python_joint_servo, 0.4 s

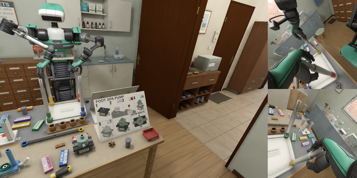R joints 111 25 -126 103 73 -84 132, 482 -136 314, 1 0 -100, 60 -80 0, 40, tips 15 19 124, 23 74 125, 6 74 125, -10 40 66, -21 39 60. L joints 86 41 -95 79 123 -63 -68, 497 105 316, 0 -1 -100, 10 100 -1, 40, tips 15 -19 124, 23 -74 125, 6 -74 125, -10 -40 66, -21 -39 60. Torso joints 416. Base. Camera 1743 -40 772, -77 47 -44, 48 87 8
right.servo_j([1.935, 0.432, -2.191, 1.802, 1.273, -1.461, 2.305])
right.gripper.move(0.040)
right.move_thumb(0.015, 0.019, 0.124)
right.move_index(0.023, 0.074, 0.125)
right.move_middle(0.006, 0.074, 0.125)
right.move_ring(-0.010, 0.040, 0.066)
right.move_little(-0.021, 0.039, 0.060)
left.servo_j([1.499, 0.712, -1.663, 1.385, 2.141, -1.103, -1.180])
left.gripper.move(0.040)
left.move_thumb(0.015, -0.019, 0.124)
left.move_index(0.023, -0.074, 0.125)
left.move_middle(0.006, -0.074, 0.125)
left.move_ring(-0.010, -0.040, 0.066)
left.move_little(-0.021, -0.039, 0.060)
torso.move(0.416)
base.move(0.000, 0.000, 0.000)

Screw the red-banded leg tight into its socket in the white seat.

right.servo_j([1.937, 0.434, -2.192, 1.803, 1.273, -1.462, 2.301])
right.gripper.move(0.038)
right.move_thumb(0.015, 0.020, 0.124)
right.move_index(0.023, 0.073, 0.125)
right.move_middle(0.006, 0.073, 0.125)
right.move_ring(-0.010, 0.040, 0.065)
left.servo_j([1.500, 0.715, -1.664, 1.390, 2.136, -1.096, -1.171])
left.gripper.move(0.038)
left.move_thumb(0.015, -0.021, 0.124)
left.move_index(0.023, -0.073, 0.125)
left.move_middle(0.006, -0.073, 0.125)
